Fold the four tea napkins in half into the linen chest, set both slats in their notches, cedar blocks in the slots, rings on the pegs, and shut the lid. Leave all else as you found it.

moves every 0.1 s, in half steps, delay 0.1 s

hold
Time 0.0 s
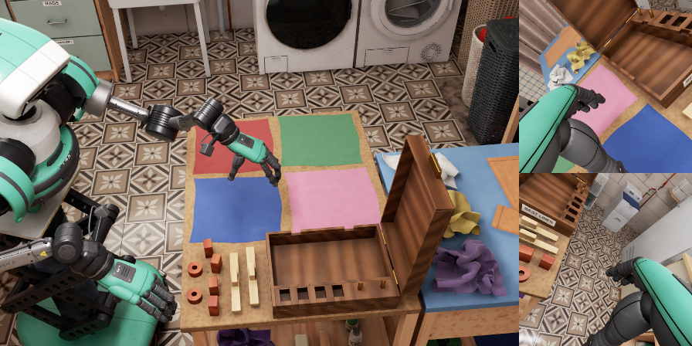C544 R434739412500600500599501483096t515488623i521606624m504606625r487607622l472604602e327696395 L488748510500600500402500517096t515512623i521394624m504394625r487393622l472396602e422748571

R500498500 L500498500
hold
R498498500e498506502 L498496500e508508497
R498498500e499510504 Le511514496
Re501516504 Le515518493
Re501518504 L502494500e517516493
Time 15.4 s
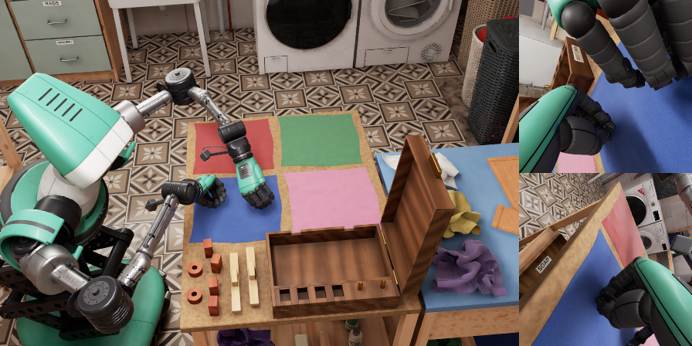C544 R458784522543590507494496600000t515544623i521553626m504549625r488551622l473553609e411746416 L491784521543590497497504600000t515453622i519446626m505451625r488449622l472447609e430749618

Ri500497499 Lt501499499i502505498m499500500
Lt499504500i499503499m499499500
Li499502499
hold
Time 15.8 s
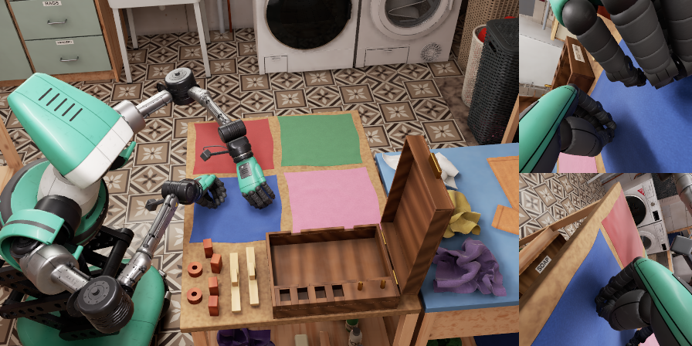C544 R458784522543590507494496600000t515543623i521552626m504549625r488551622l473553609e411746416 L491784521543590497497504600000t515456623i522447626m503450625r488449622l472447609e430749618

hold
Lm501500500
Lt500499500m501501500
hold
R498506498
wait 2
R498500500 L500500502i500503500
R498494500498500502500 L500492502i500503499
R500488500 L500486500
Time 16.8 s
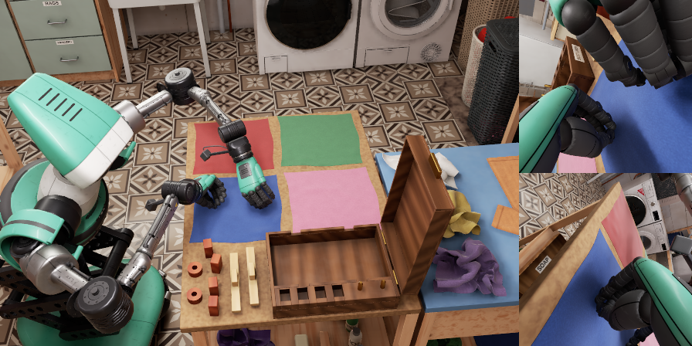C544 R457784521542590507494496600000t515543623i521552626m504549625r488551622l473553609e411746417 L491784522542591498497504600000t515457623i522447626m504450625r488449622l472447609e430749618

R500484500 L498482500t500498500e500490498
R498490500 Le498486498
L500496500
hold
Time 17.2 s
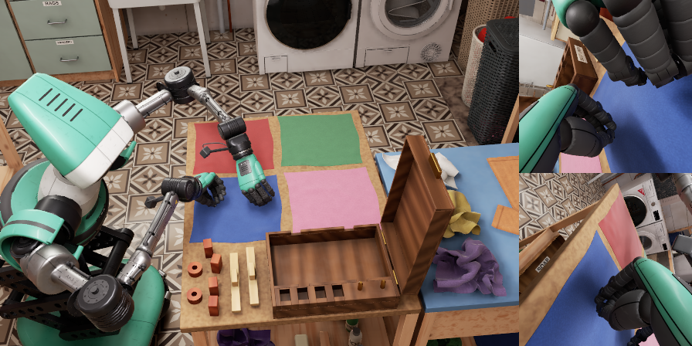C544 R457782521542591506494496600000t515543623i521552626m504549625r488551622l473553609e411745417 L491781522542591498497504600000t515457623i522447626m504450625r488449622l472447609e429747618

R500502500
hold
hold
R500498500500500502500t500496500i500502500m500504501r499504501l499504501 Lt500503501i500499501m500496501r499496501l499496501
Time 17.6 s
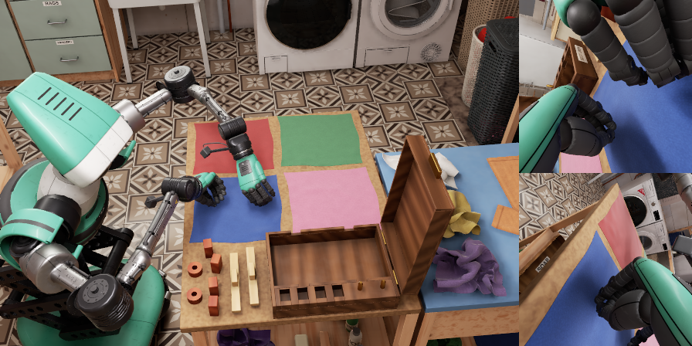C544 R457782521542591506494496600000t515543623i521552626m504549625r488551622l473553609e411745417 L491781522542591498497504600000t515457623i522447626m504450625r488449622l472447609e430747618

R500500500499500504500t499479503i501513502m499519503r499521503l498516503 Lt499521503i501482503m499482503r499483503l497485503
R500500500499500506500t500462503i502537502m499540503r499534502l498535500 Lt499538502i502466501m499463502r499464502l497467501
R500500500499500506500t500459500i500536501m501537500r500534499l500534497 L500502500t500541500i499466499m500465500r500463499l500467497
R498500500499500506500r501521498l501520496 Li498479498r501476497l503474494
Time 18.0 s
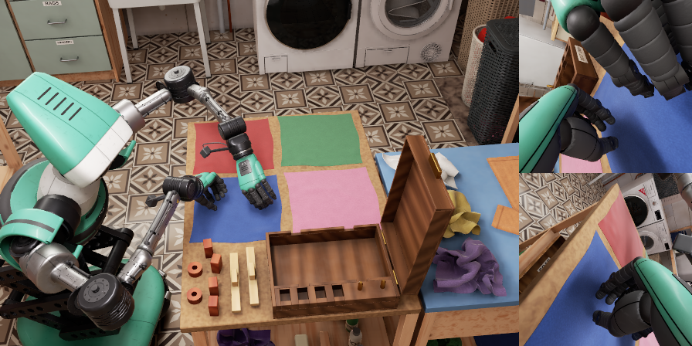C544 R457782521539592506494496600031t514523626i523568629m503570628r486571625l470571612e411745417 L491781522542591498497504600030t514476626i523429629m503431628r486430625l469429612e430747618

R498500500499500506500t500488498i498513497m501512497r501511498l502513495 Lt501513498i498487497m501486497r501489498
R500500500499500508500r501508498l501507497 Lm500492498r501494499l502494497
R500500500499500508500t501500500l501503499 L498502500l501498499
R500500500500500510500m500501500l501500500 L498502500502500500500
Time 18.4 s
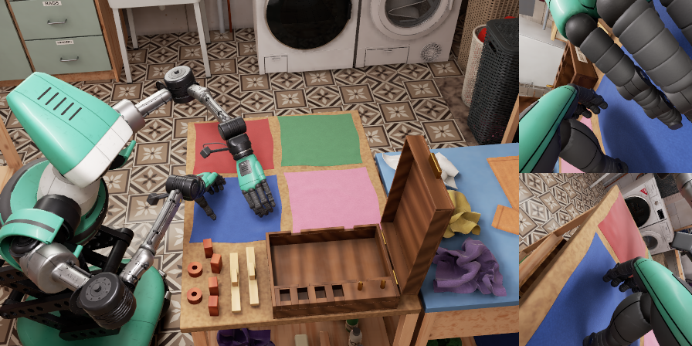C544 R457782521534594505494497600085t514496624i521596626m504596625r487596622l472597606e412746419 L491782521542591498497504600083t515503624i521404625m504404625r488404622l472404606e430747618

R500498500498502511500l500501500
R500500500498500511500 L500500498
R500500500497500509500
R500502500498500511500 L500502500
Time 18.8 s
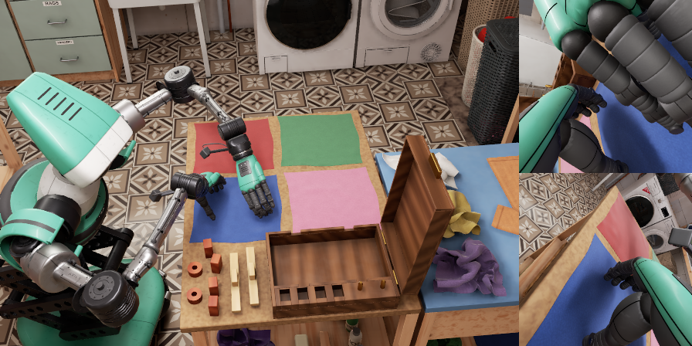C544 R457782521528596504494497600085t515497624i521597626m504597625r488598621l472598606e413746420 L491782521542591499497503600085t515503624i521403625m504403625r488403622l473403606e430747618

R500500500500500510500
R498500500500500510500
R498500500498500511500 L500500500
R500500502498500511500
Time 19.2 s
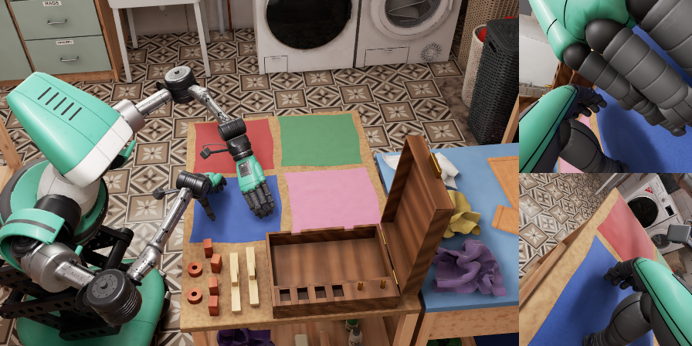C544 R457783521519598504494497600085t515497624i521597626m504597625r488598621l472598606e415747422 L491782521542591499497503600085t515503624i521403625m504403625r488403622l473403606e430747618

R500500502498500511500 L500502500502498500500
R500500500500502510500
R500500498499502508500
R500500500499500508500 L498500500
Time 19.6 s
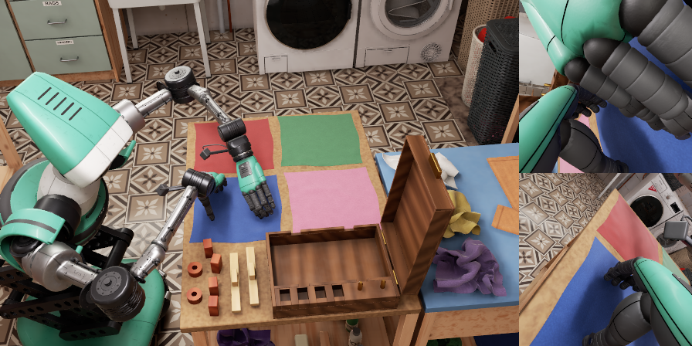C544 R456783522513599503495498600085t515497624i521597626m504597625r488598621l472598606e416747423 L491783521543590500496502600085t515503624i521403625m504403625r488403622l473403606e430747617

R500500502497500509500e506494509
R500500500497500509500 L500502500
R500500500499500508500
R498498500499500508500
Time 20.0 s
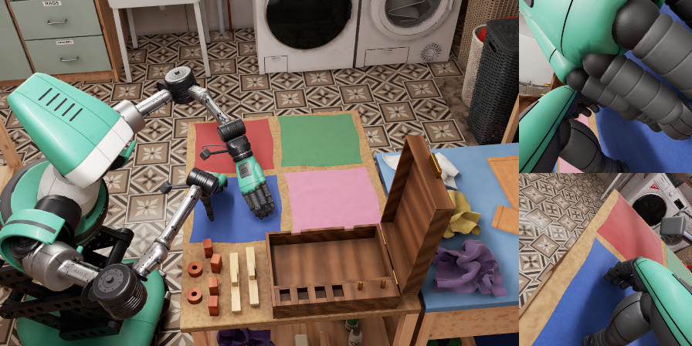C544 R456783521507600501495499600085t515497624i521597626m504597625r488598621l472598606e417747425 L491783522542591500496502600085t515503624i521403625m504403625r488403622l473403606e430748617

R500500500499500506500
R500500500499500506500
hold
R500500500500500502500
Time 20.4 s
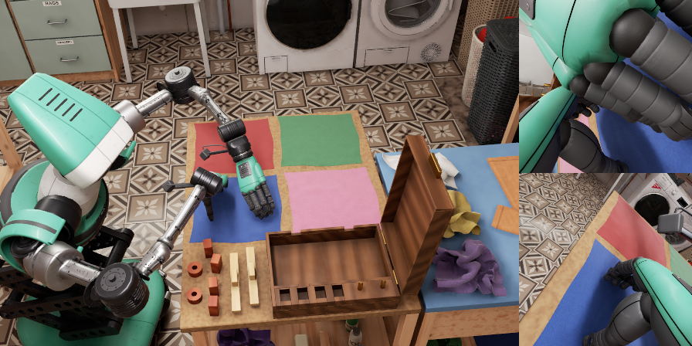C544 R456783522501600501495499600085t515497624i521597626m504597625r488598621l472598606e418748426 L491783521543590500496502600085t515503624i521403625m504403625r488403622l473403606e430748617

hold
L498500500
hold
hold
hold
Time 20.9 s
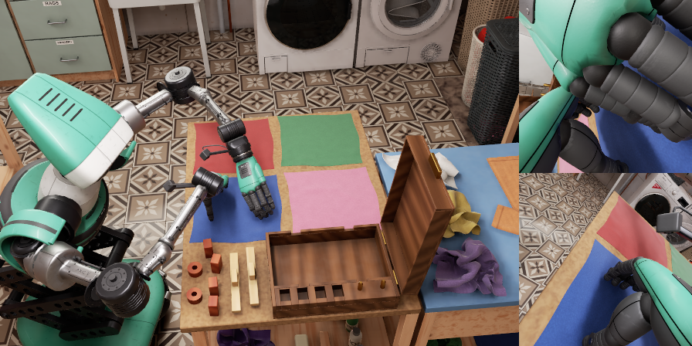C544 R456783522500600501495499600085t515497624i521597626m504597625r488598621l472598606e418748426 L491783521543590500496502600085t515503624i521403625m504403625r488403622l473403606e430748618

L500502500
R500502500 L500504500
R500504500 L500504500
R500506500 L498504500
hold
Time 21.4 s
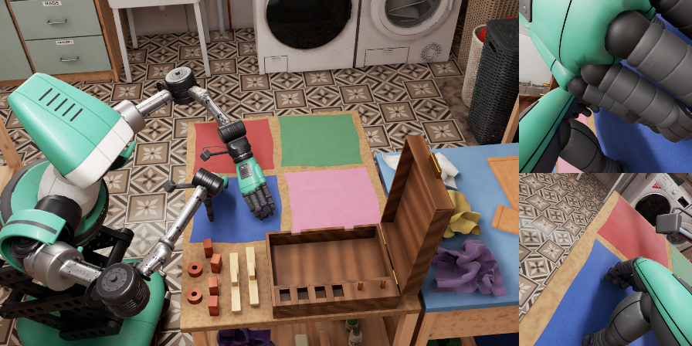C544 R456784522500600501495499600085t515497624i521597626m504597625r488598621l472598606e418748426 L491784521543591500496502600085t515503624i521403625m504403625r488403622l473403606e430748618

hold
hold
R498502500 L500500500
R498504500 L500502498
hold
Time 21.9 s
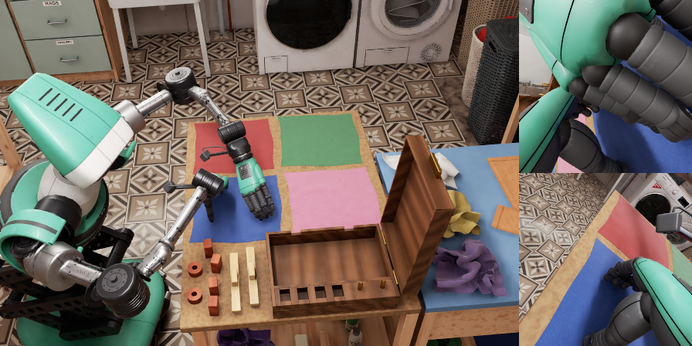C544 R456785522500600501495499600085t515497624i521597626m504597625r488598621l472598606e418748426 L491785521543591500496502600085t515503624i521403625m504403625r488403622l473403606e430749618

L500500500
R500500500
hold
Li500500501
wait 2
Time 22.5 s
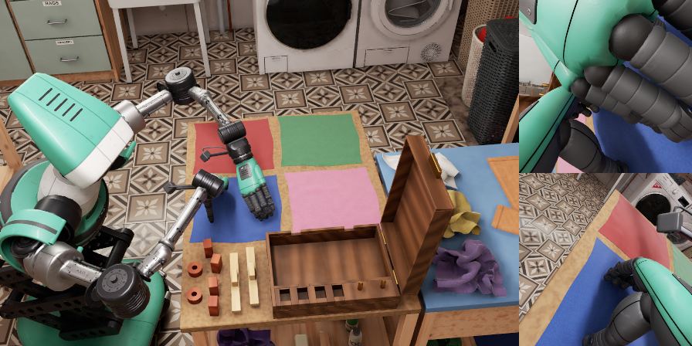C544 R456785522500600501495499600085t515497624i521597626m504597625r488598621l472598606e418749426 L491785521543591500496502600085t515503624i521403626m504403625r488403622l473403606e430749618

L502502500
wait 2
R500502498
L500504500
R500502500 Li501500499
hold
Rt500499500 L500504500502500502500
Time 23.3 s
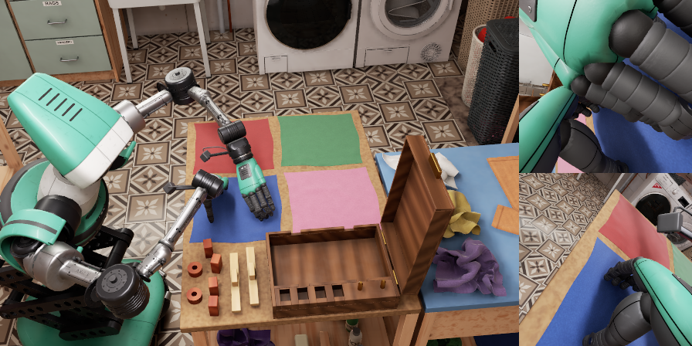C544 R456785522500600501495499600085t515497624i521597626m504597625r488598621l472598606e418749426 L491785521543590499496503600085t515503624i521403625m504403625r488403622l473403606e430749618

hold
hold
Rt500503500i500499500m500497500r500496500l500499500 Lt500496500i501506500m500503500r500502500
Rt500508500i500493500m500491500r500491500l500495502 Lt500490500i501508500m500509500r500507500l500505502
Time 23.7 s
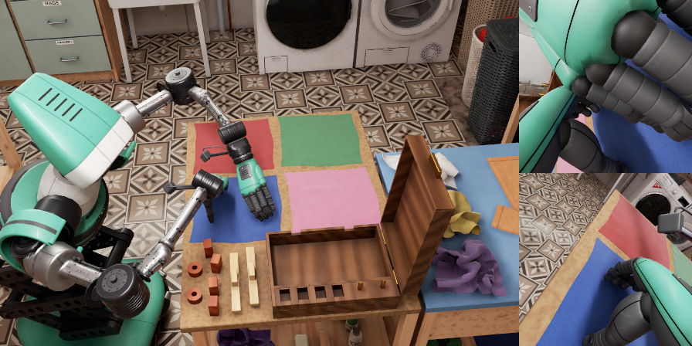C544 R456785522500600501495499600084t515497624i521597626m504597625r488597621l472597606e418749426 L491785521542591500496502600084t515503624i521403625m504404625r488403622l473403606e430749618

Rt500511500i500489500m500489500r500489500l500493503 L500502500t500494500i500508501m500511500r500511500l500508503
Rt500502500i500501500m500499500r500497500l500496502 Lt501494500i500509501m500505500r500504500l500508503
Rt500507500i500499500m500499500r500497500l501495502 Li500505501r500504500l500507501
Rt500511500i500497500m500498500r500498500l501495501 Lt501493501i500507501m501500500r500505500
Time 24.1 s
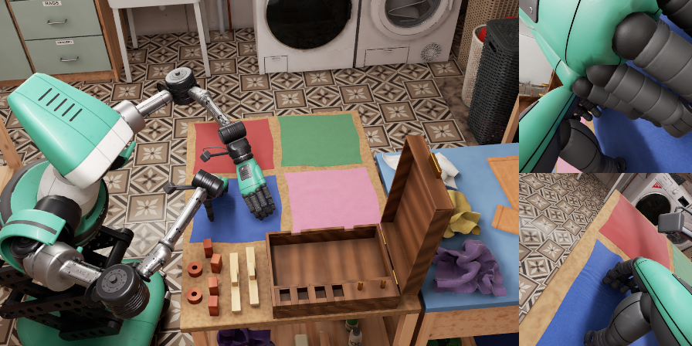C544 R456785521500600501495499600074t515502624i521592626m504591625r488588621l472591609e418749426 L491785521542591499496502600070t515495624i520408625m504412625r488411622l473412609e430749617

Lt500490501i501509501m500502500r500503500l499500500
Rt501510500i500497500m500497500r500498500 Ll500498500
Rt501509500i500497500m500496500r500497500l500498500 Lt501493500
Rt501509500i500496500m500496500r500497500 Lt501495499i500508500m500502500
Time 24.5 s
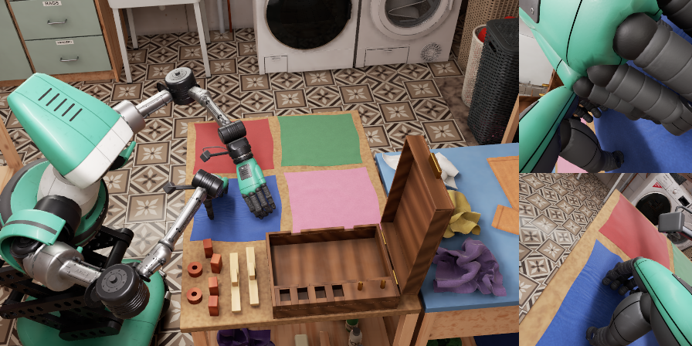C544 R456785521500600501495499600064t515508624i521587626m504588625r488585621l473587609e418749426 L491784521542591499496502600060t515488625i520411625m504414625r488415622l472412609e430749617

Rm500496500r500497500l500497500 Lm500503500
Rt500508500i500497500m500497500r500497500l500497500 Lt500499500m500502500
Rt500506500r500497500 Li501507500m500503500r500508500l500508500
Rt500504500m500498500r500497500l500498500 Lt500501500l500509500
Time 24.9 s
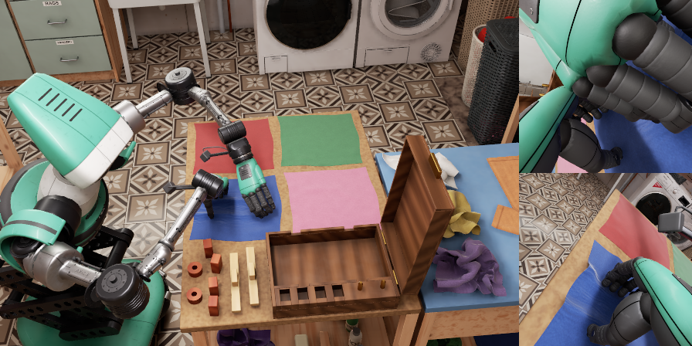C544 R456785521500600501495499600057t515511624i521583626m504584625r488581621l473582610e418748426 L491784521542591499496502600053t515484624i520414625m504417625r488416622l473415609e430749617

Lt500504500i501504500r500507500
Rt500502500r500498500 Li501504500l500502500
Rl500499500 Lt500505500i501502500m500498500r500493500l500492500
Ri500500499 Lt500505500i501501500m500496500r500491500
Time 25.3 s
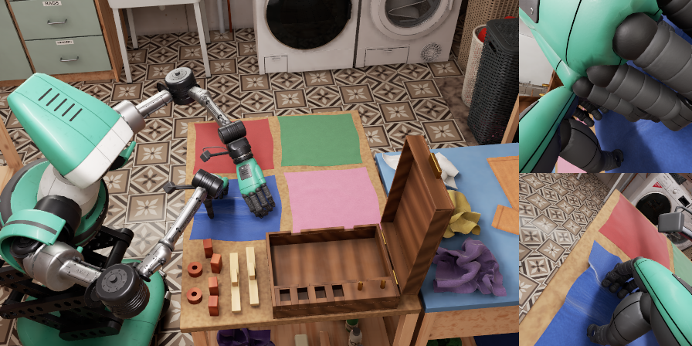C544 R456785521500600501495499600057t515511624i521583626m504583625r488579621l473581609e418748426 L491784521542591499496503600056t515488624i520414625m504418625r488421622l473419609e430749617

Rt500502500 Ll500494500
Ri500501500 Ll500498500
hold
R500500500500500500500 L500500500500500500500
Li502503500
